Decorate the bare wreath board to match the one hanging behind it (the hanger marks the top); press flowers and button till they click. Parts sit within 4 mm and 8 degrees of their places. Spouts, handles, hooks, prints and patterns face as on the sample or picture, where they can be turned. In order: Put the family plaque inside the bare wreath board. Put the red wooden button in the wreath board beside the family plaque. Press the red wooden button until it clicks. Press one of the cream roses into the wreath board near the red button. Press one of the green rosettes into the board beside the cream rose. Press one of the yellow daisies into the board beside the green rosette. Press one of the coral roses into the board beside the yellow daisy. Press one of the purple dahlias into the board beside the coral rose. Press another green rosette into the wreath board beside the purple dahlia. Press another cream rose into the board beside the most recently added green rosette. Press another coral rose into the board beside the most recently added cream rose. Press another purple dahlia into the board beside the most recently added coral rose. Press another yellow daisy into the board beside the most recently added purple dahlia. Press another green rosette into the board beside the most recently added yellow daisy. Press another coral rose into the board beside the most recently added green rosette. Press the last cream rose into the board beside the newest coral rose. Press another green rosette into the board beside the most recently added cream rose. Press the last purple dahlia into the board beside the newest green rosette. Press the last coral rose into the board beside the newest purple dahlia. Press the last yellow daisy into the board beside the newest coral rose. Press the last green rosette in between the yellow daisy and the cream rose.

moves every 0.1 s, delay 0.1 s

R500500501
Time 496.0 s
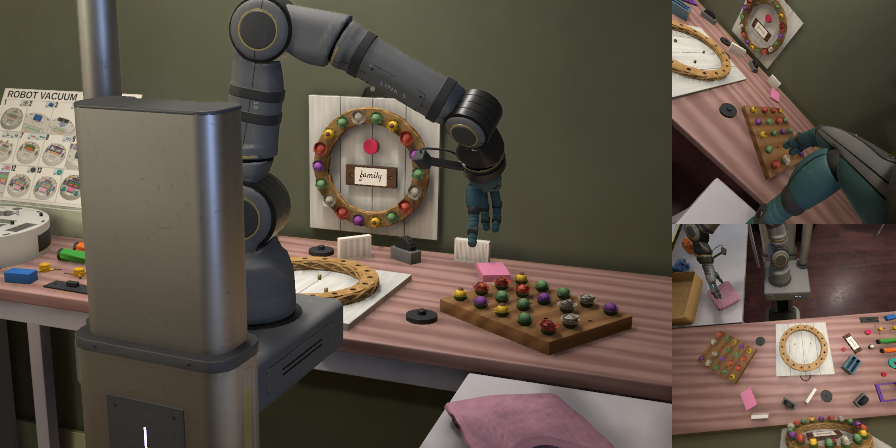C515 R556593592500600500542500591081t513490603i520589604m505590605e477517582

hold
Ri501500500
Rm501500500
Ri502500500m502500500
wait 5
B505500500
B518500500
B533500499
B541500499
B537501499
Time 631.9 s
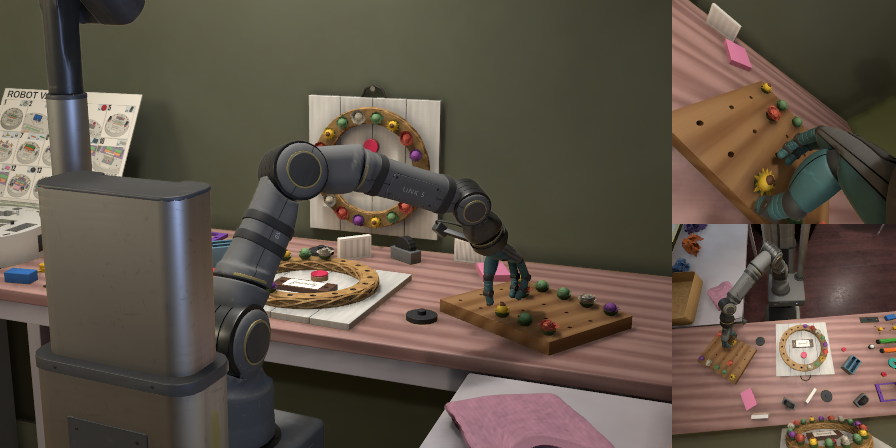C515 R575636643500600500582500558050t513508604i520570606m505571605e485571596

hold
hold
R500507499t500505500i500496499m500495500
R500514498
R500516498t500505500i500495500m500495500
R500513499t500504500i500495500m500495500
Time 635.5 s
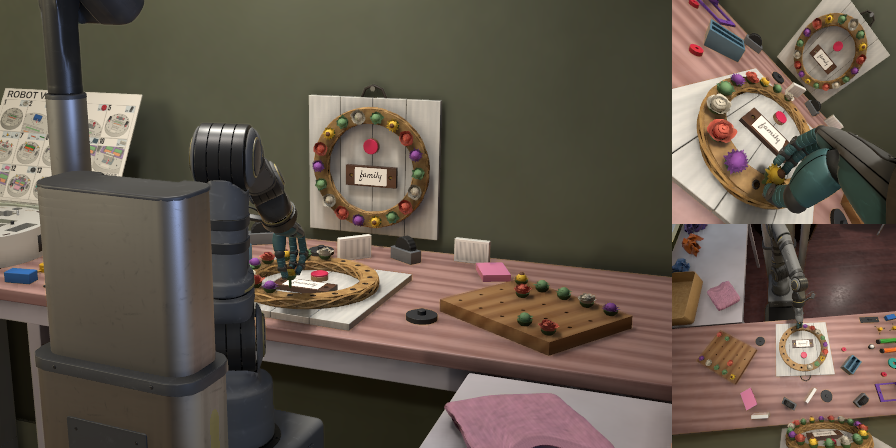C515 R479632665501600500547500588021t513522604i520556605m505555605e463559566

hold
hold
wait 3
R502504501t502519494i499491497m500491496
R502509501t502520494i499490497
R502515501t502521493i499489497m500489496
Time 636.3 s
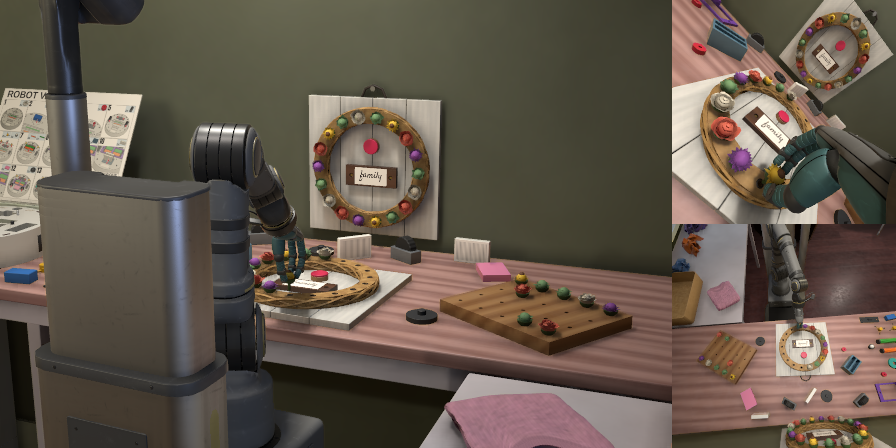C515 R480633665500600500547500588021t513522604i520555605m505555604e463559567

R501518500
R501518500
R501516500
R501510500
hold
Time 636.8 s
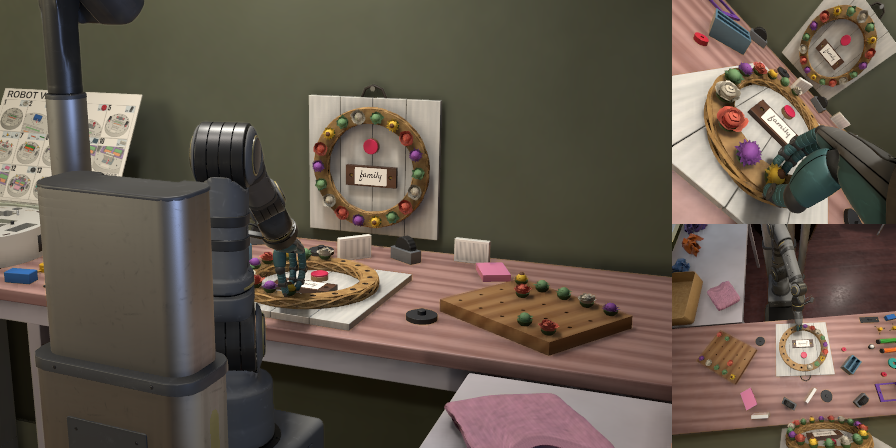C515 R480639665500600500547499588021t513522604i520555605m506555605e463559570

R500507500
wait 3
R500503500t502512497i499494498m500494498
R500499500t500501500i500499500m500499500
R500491499t500499500i500501500m500501500
R503482499i500501500
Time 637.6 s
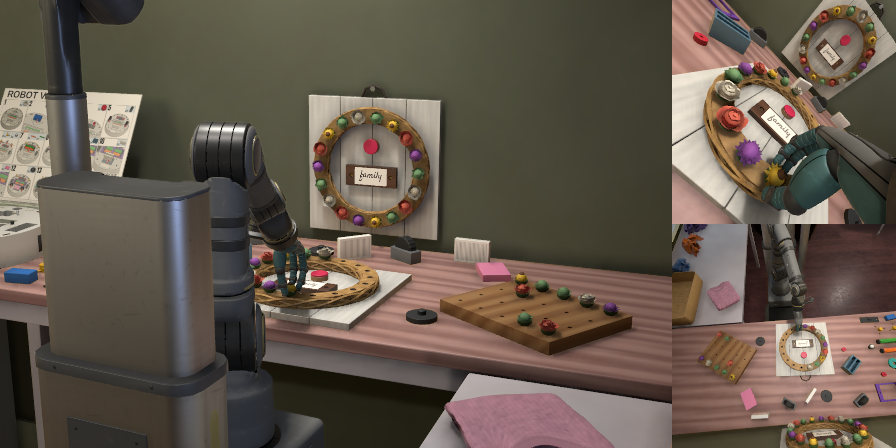C515 R480639665500600500547500588027t513518604i521557605m506557605e463559569

R516474495500502500500t500500499i500501500m500501500
R532471490500504500500t500499500i500502500m500501500
R550479485500506500500t500493500i500508500m500508500
R561488482500506500500t500491500i499511500m500512500
R567495479500507500500
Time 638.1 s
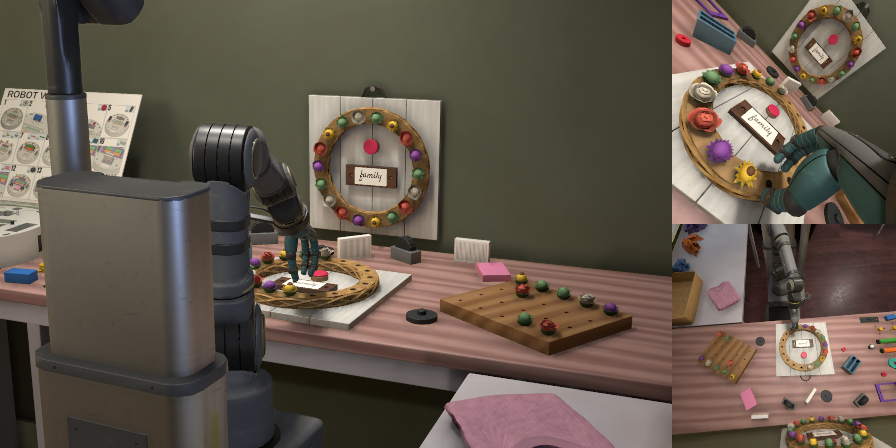C515 R490630662500600500551500586036t513514604i521563605m506563605e464559564

R569499478500507500500t500496500
R570500478500507500500
R570500479500506500500
R571500479500506500500
R571500478500506500500
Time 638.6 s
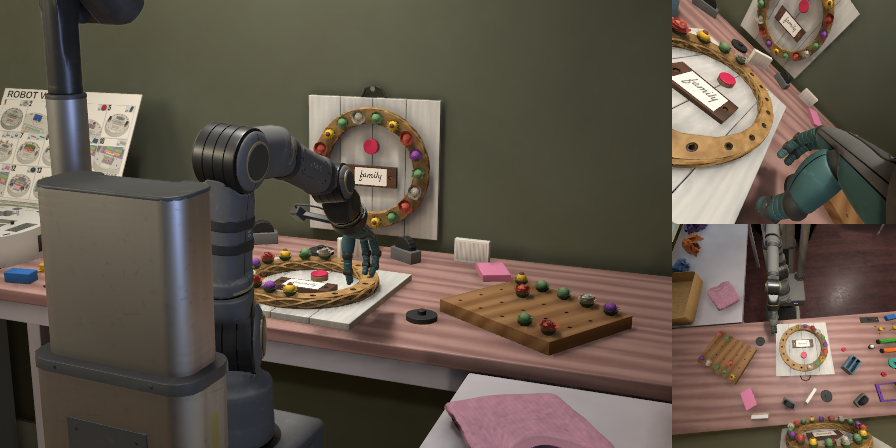C515 R517629653499600500558500581049t513508604i520570605m506570605e466559567

R570500478500506499500
R570500478500506499500
R570500478500506499500
R570500479500506499500e516511544
R570500479500506499500
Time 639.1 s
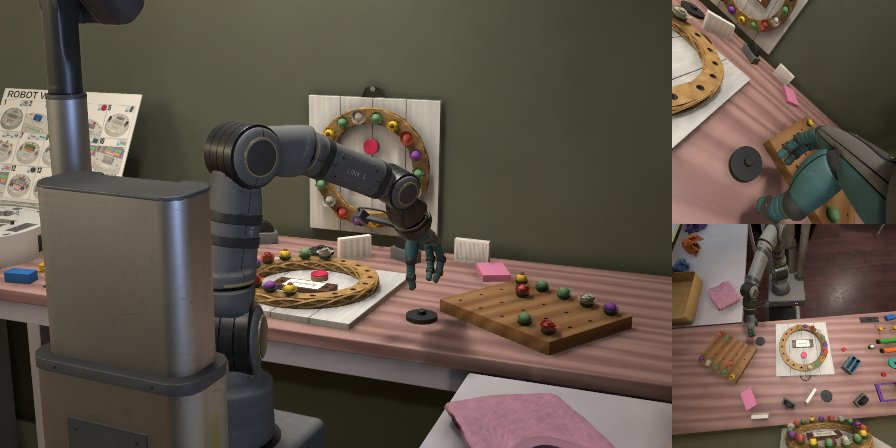C515 R545629644499600500565500576049t513508604i520570605m506570605e470561580

R570500479500506499500
R570500479500506499500
R568502479500507500500
R559509482500507500500
R547517485500506500500
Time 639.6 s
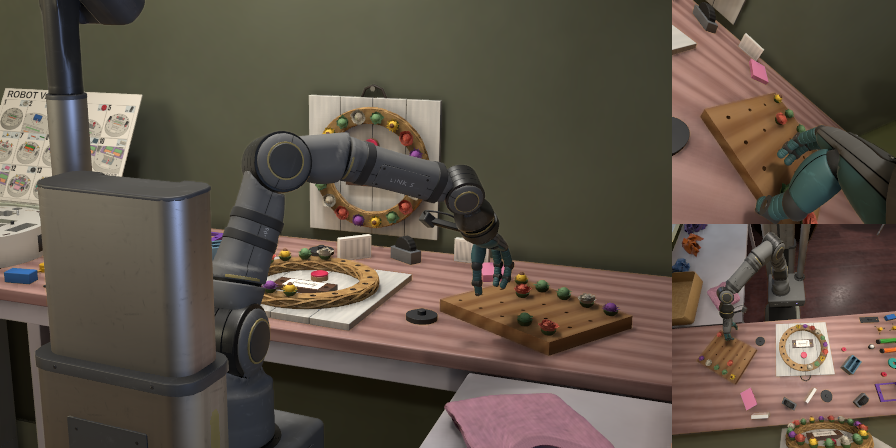C515 R573629636500600499572501570049t513508604i520570605m506570605e484569594

R530520491500504499500
R516518495500503499500
R506512498
hold
hold
